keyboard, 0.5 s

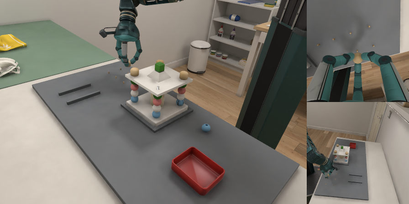R -87 355 821, 1 100 1, 13 -1 99, 19, tips 0 -19 152, 16 9 151, -15 9 151. Base. Camera 429, 3 56 83, 100 -5 0

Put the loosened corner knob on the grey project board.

> f8 k1 x15
